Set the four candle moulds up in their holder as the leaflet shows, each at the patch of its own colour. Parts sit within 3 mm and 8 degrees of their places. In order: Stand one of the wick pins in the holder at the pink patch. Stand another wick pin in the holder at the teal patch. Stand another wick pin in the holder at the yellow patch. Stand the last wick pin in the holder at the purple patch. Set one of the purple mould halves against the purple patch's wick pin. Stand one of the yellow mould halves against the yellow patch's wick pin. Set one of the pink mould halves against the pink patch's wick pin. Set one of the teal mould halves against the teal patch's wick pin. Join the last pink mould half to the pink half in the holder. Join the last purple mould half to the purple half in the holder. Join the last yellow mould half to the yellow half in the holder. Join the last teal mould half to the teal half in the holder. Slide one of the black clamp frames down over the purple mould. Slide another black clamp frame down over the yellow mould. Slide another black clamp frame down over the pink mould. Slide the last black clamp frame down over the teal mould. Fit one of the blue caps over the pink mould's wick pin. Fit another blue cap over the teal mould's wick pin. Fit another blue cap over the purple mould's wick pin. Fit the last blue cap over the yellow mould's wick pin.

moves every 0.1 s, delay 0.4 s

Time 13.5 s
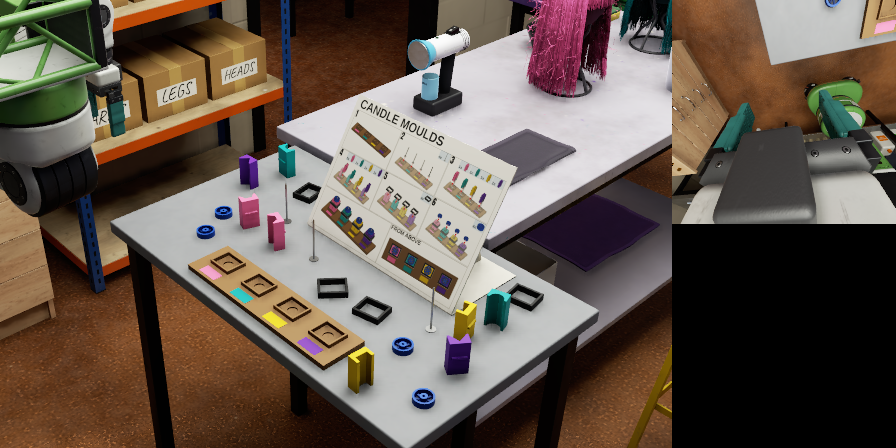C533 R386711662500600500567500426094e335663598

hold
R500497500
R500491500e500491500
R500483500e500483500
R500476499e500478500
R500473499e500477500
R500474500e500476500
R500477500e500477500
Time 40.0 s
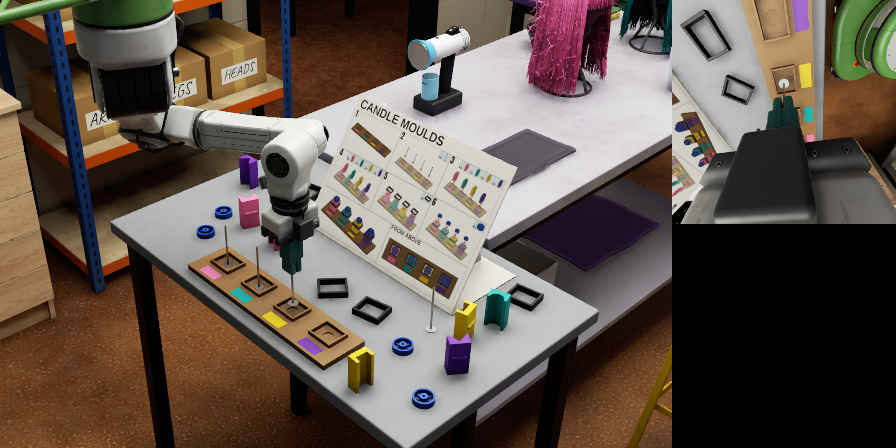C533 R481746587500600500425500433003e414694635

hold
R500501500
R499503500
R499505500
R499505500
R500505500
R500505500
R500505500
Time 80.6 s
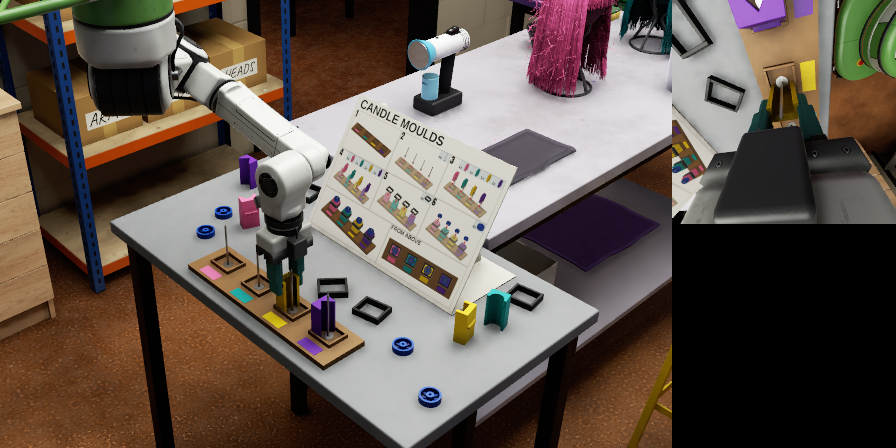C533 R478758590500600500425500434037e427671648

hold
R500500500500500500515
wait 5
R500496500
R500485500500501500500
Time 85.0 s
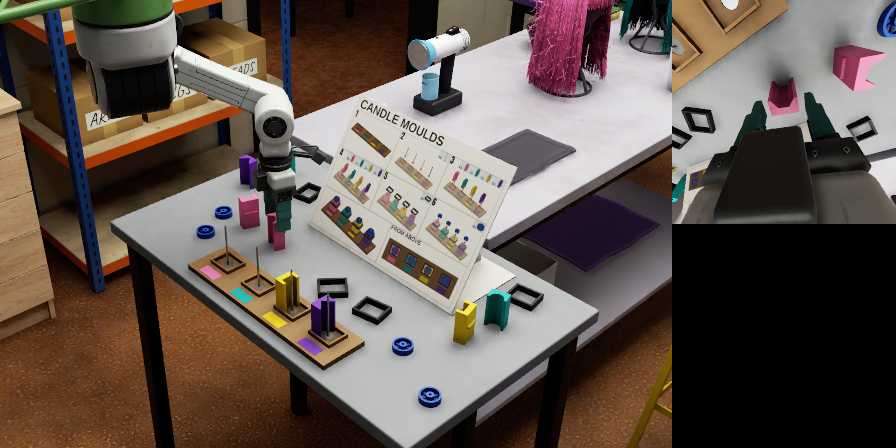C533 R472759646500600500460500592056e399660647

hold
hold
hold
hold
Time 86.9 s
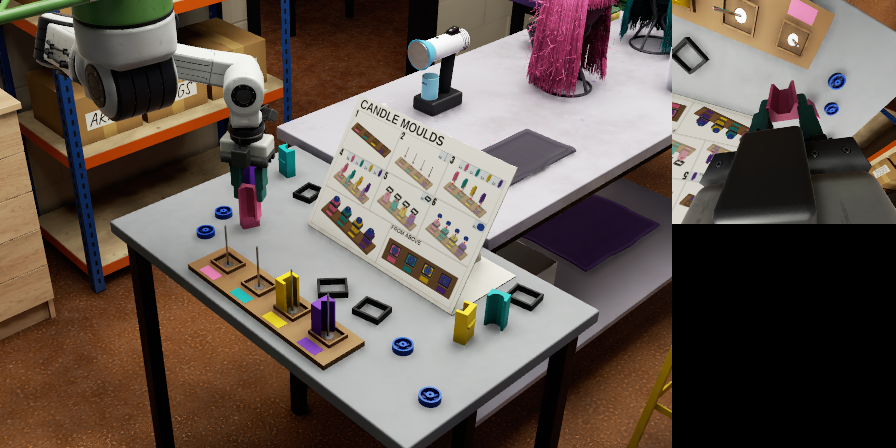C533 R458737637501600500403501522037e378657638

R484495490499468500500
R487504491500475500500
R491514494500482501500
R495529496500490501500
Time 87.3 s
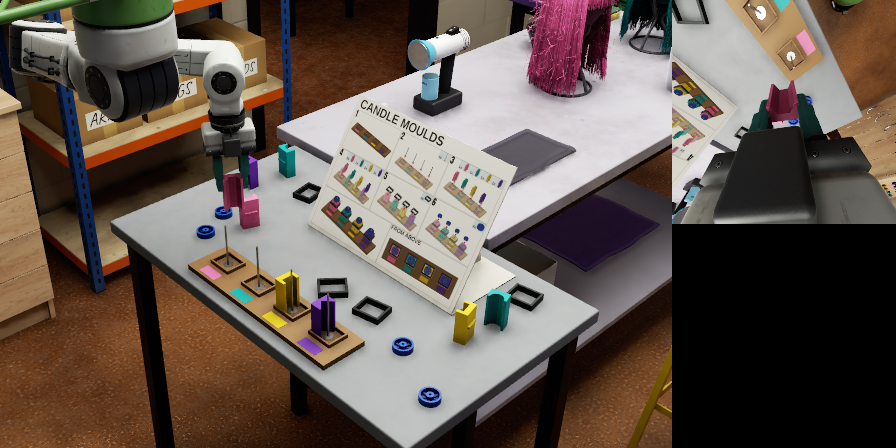C533 R450728632500600500405501469037e368657631

R498542499500495500500
R500548499
R500547500500500500500
R500534500
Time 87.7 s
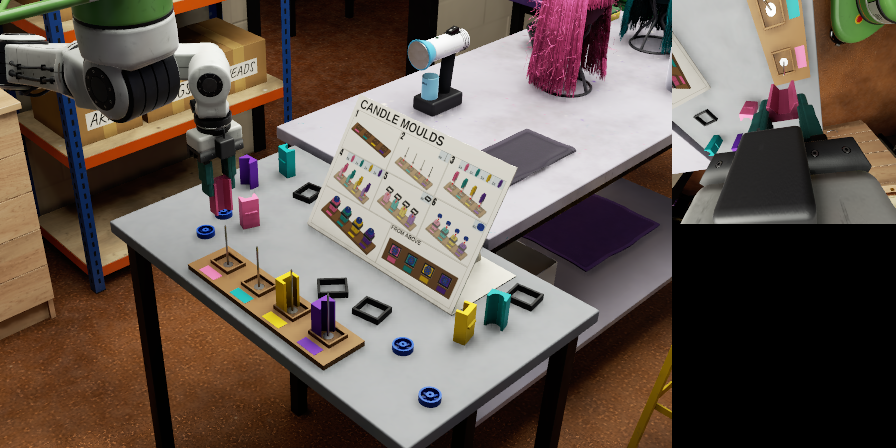C533 R445729628500600500423500436037e362662625

R500520500
R499509500
R500504500
hold
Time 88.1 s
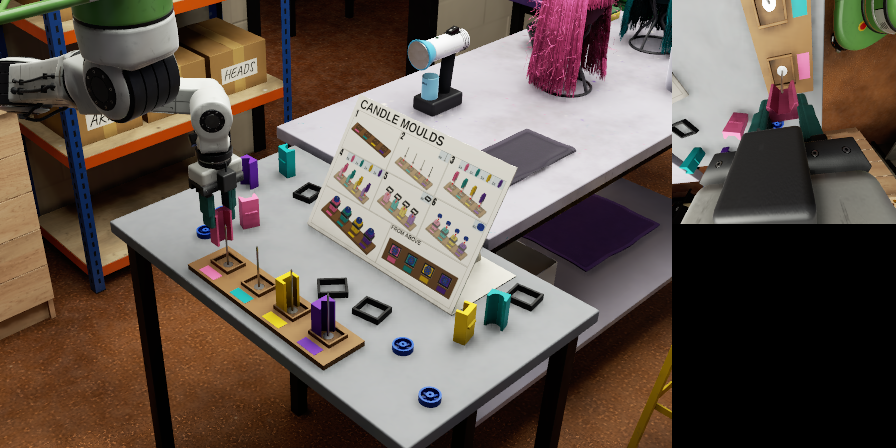C533 R444748628500600500426500433037e364672622

hold
hold
hold
hold
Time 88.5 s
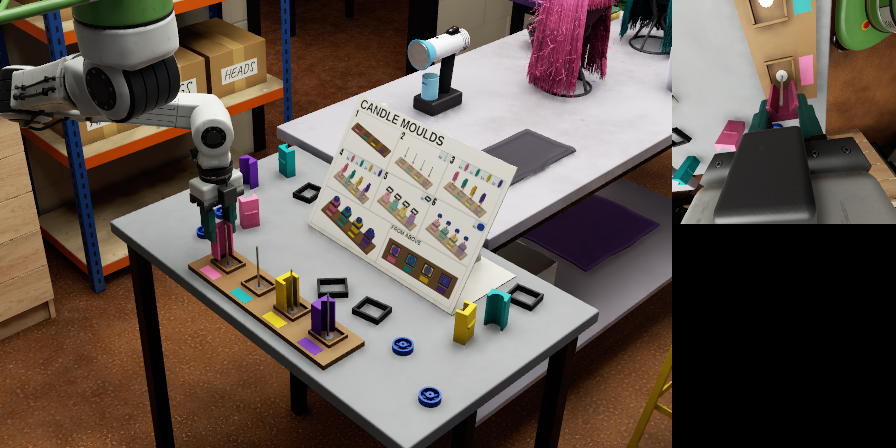C533 R444754628500600500426500433037e364675621

R500500499
R501502498
R502504497
R501504498
R500504500
R500505500
R500505500
R500505500
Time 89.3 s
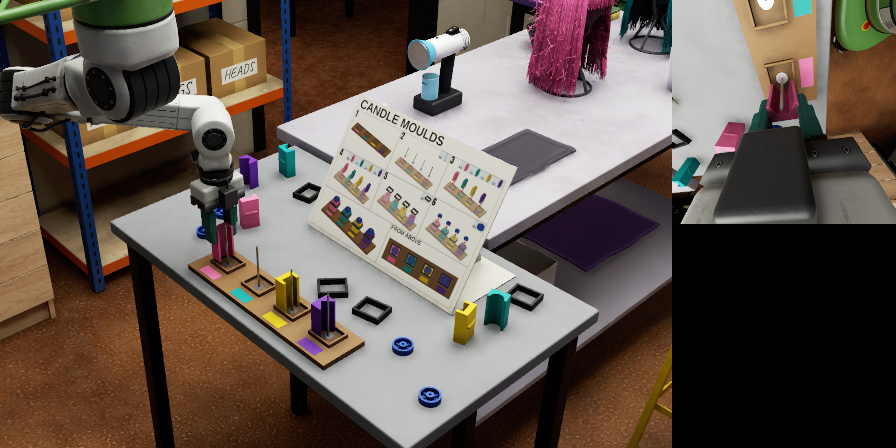C533 R445755627500600500426500433037e365676621

R500503500
hold
hold
R500500500500500500515
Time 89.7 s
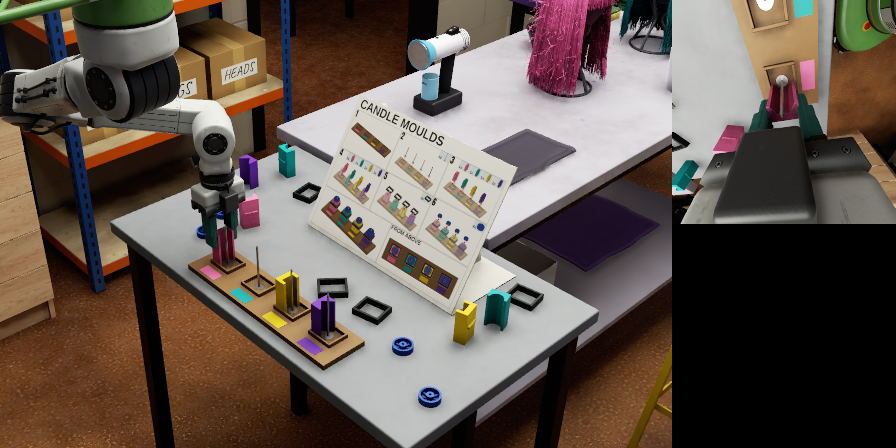C533 R445757627500600500426500433037e365677621

hold
hold
hold
hold
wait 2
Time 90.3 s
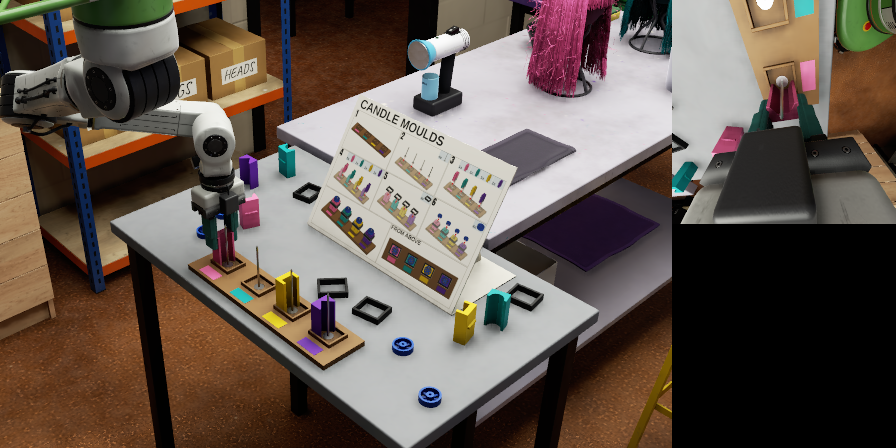C533 R445758627500600500426500433037e365677620

hold
R500493500
R500481500
R501472505500498500504
R504470514500494499500
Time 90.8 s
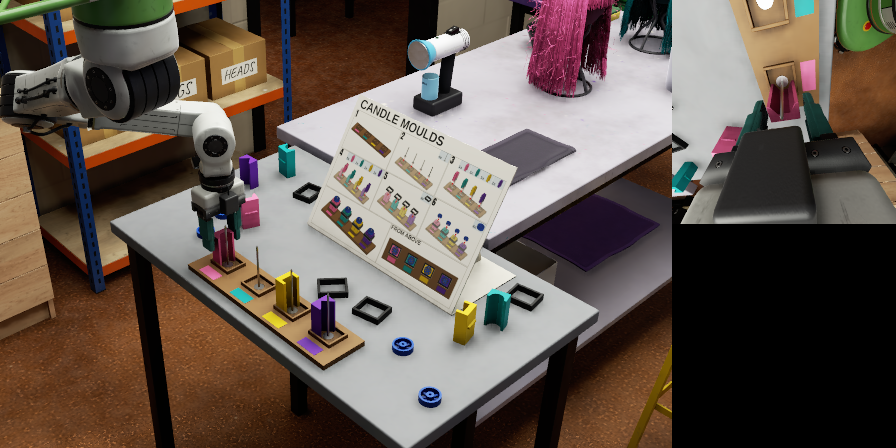C533 R445758627500600500426500433052e365677620

R509476527499488499500
R513487541498482498500
R516497552498477497500
R517501558498474497500
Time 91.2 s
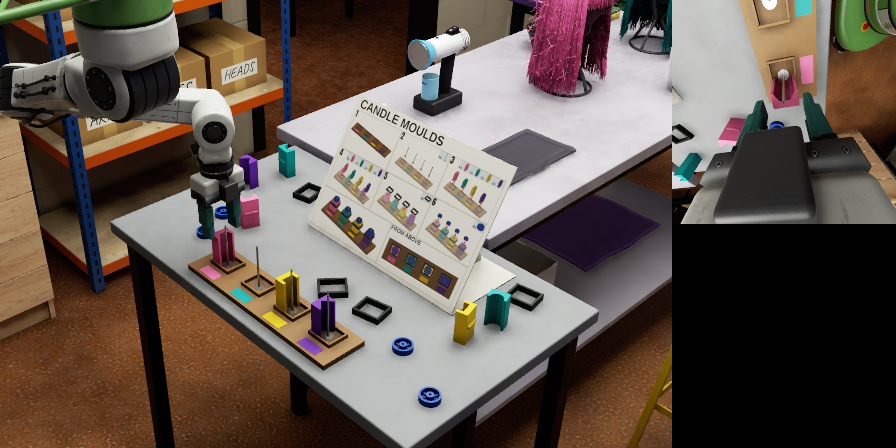C533 R445750629500600500427500432052e364674622

R519503560498474496500
R519504561499473496500
R519504562500473496500
R519503562500473496500e531503518
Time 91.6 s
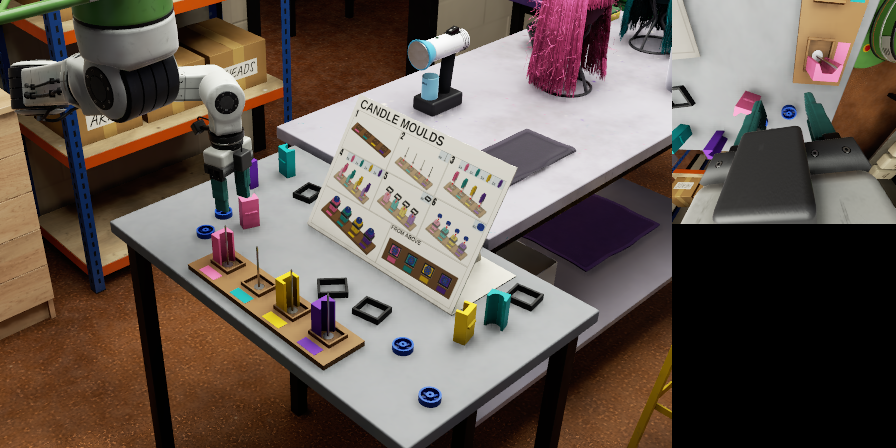C533 R451745647504600498448500414056e368673625

R519503562500473496500e534500519
R519503563501473496500e536500518
R519503562502473496500e540499518
R519503562502473496500e543496517
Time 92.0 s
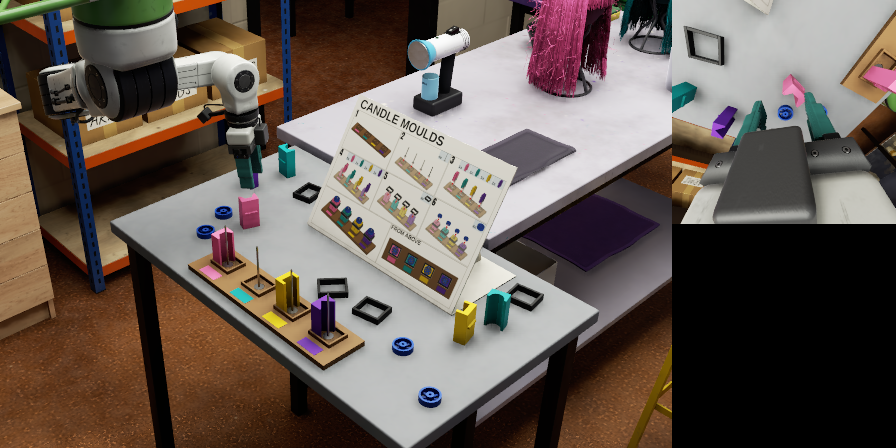C533 R458746672510599498485499401056e380678632

R517503559503475497500
R515503553503478497500
R511502541503483498500
R507501526502489499500
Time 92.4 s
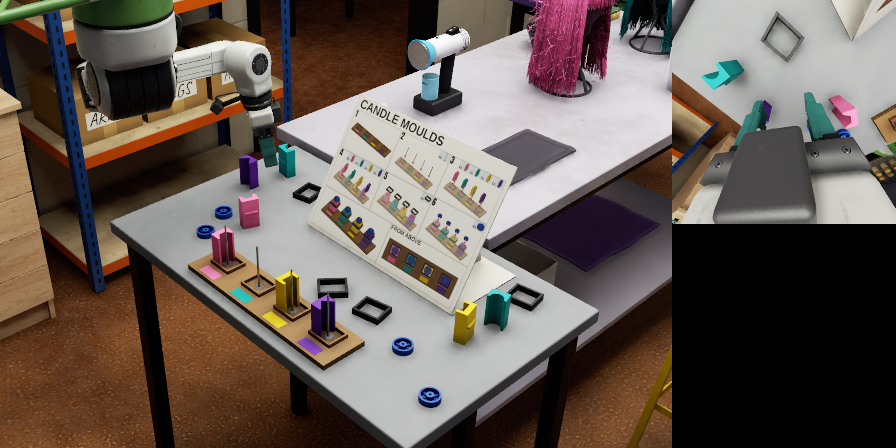C533 R466748698516599503524499403056e395678640

R504500514502494500500
R502500507501497500500
R500500503501499500500
R500500501
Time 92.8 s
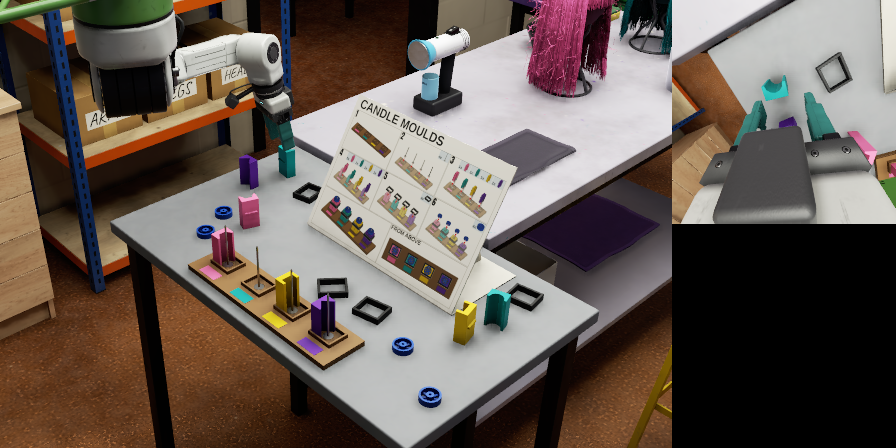C533 R472749718518598509550499413056e414675645

hold
hold
hold
hold
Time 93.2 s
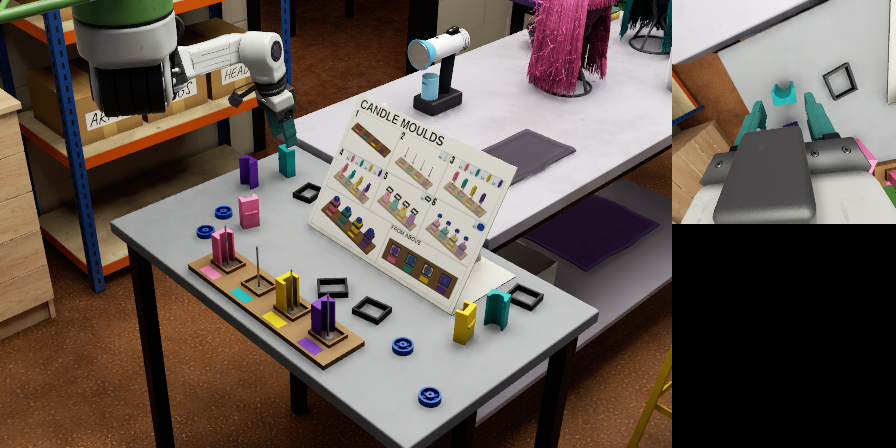C533 R473749720518598511554500416056e418674646

R500508500
R500517500
R500524499500499500500
R500523500500499500460
R500518500500500500460
R500511500500500500460
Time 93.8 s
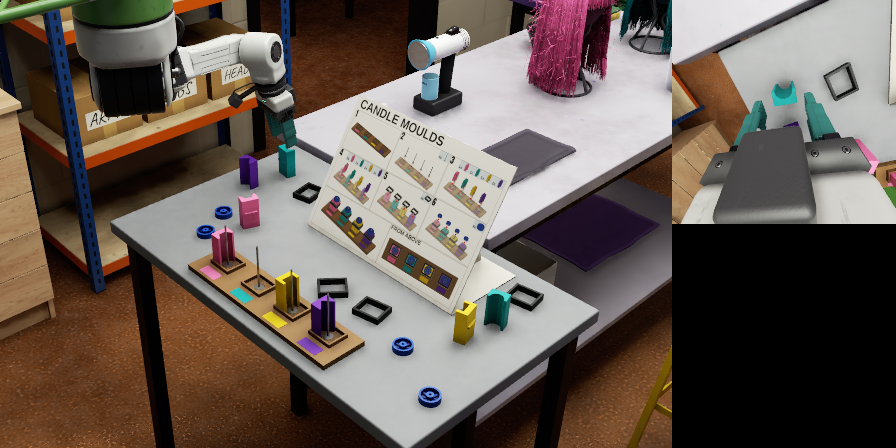C533 R473750721518598511553500416056e418675646

R500505500
R500501500500500500460
R499500500500500500460
R499499500500500500490
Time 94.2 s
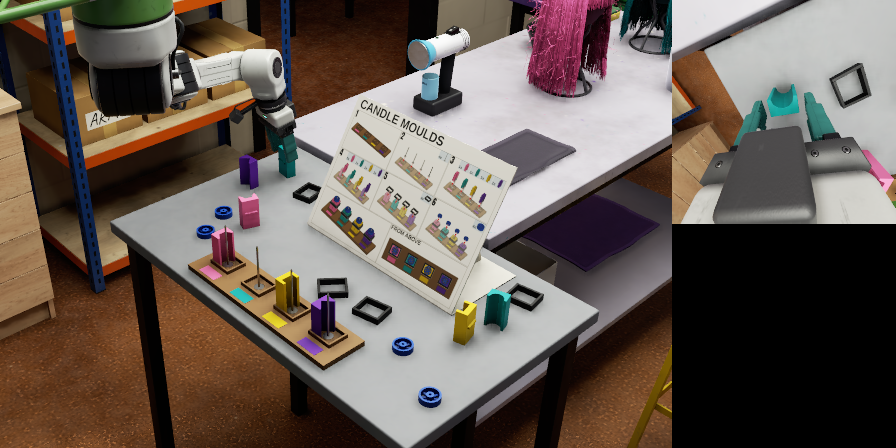C533 R473759720518598511554500416056e424678645

R500499500500500500490
R500499499500500500490
hold
hold
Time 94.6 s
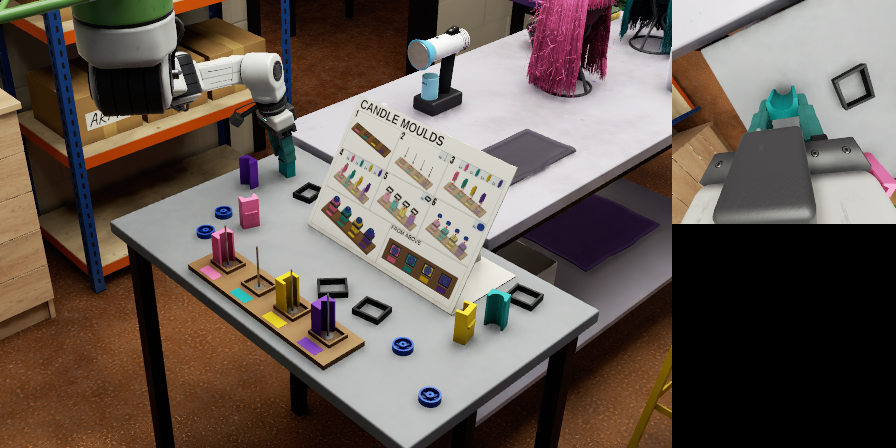C533 R473761721518598511554500416038e425679645

R500500500
hold
hold
R500487497500501500500
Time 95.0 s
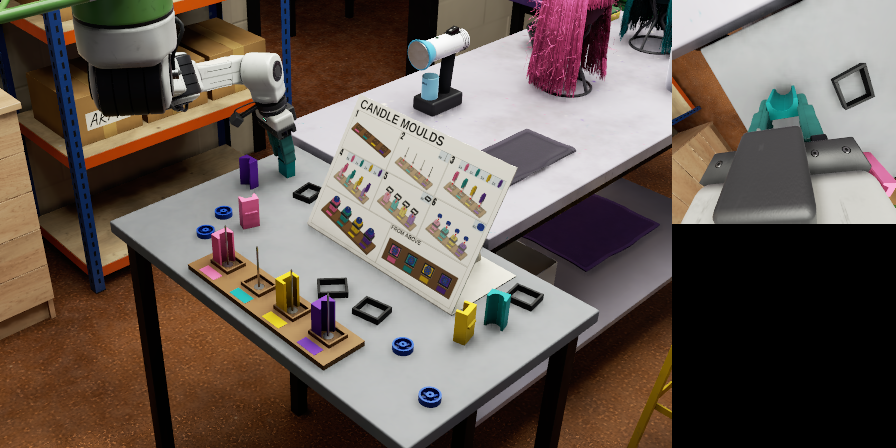C533 R472761720518598511554500416038e424679645

R499475493500503500500
R497472480500508500500e461494499
R496476464500513500500
R495479448500518500500
R494480439499522500500
R494481434499524500500
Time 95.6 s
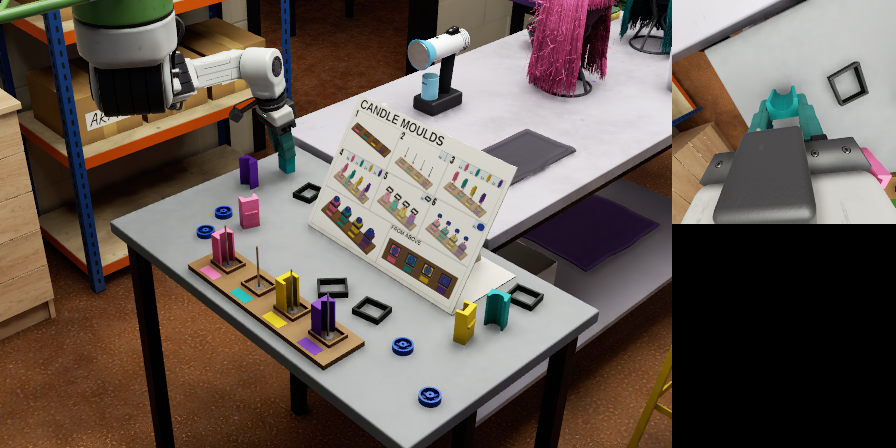C533 R472756719518598511553500415038e419678645

R493481434499524500500e460500484
R493481434499524500500e464496485
R493481434498524500500
R494482433498525500500
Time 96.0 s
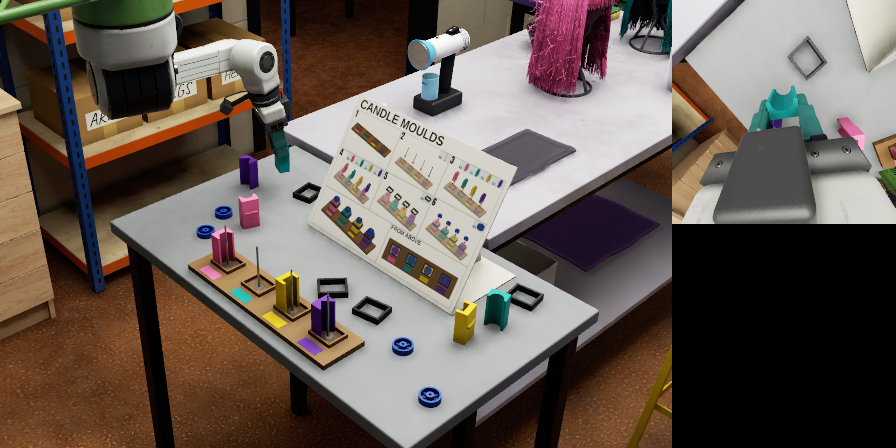C533 R471747700520598508531501405038e398679640

R493485434499525500500
R493487433499525500500
R493487433499525500500e483494491
R493487433499525501500e486492494
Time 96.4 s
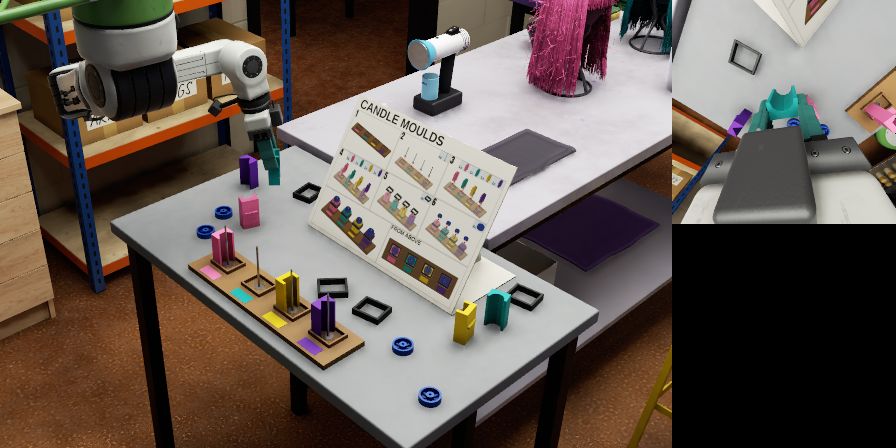C533 R468739673521598500497501400038e383678633

R493487434499524500500e489493495
R493488436499523500500
R493490441499522500500
R495498453500518500500
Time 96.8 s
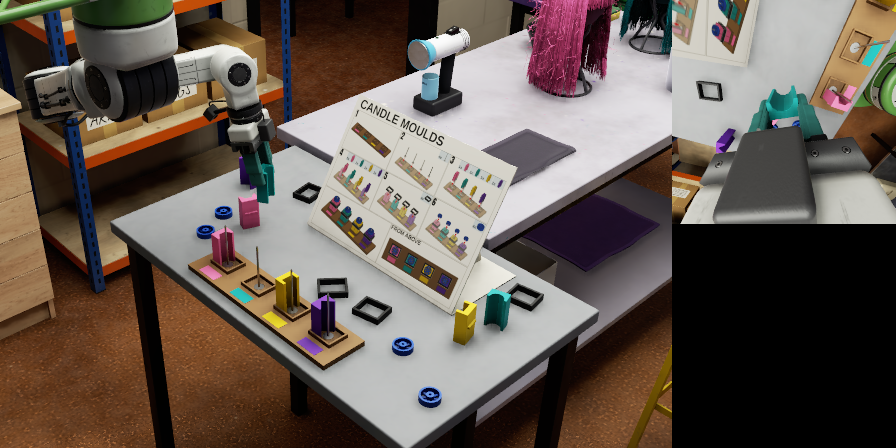C533 R465733645520598493463501407038e374677628

R497508467500513500500
R499525482499507500500
R500540492499503500500
R500548498
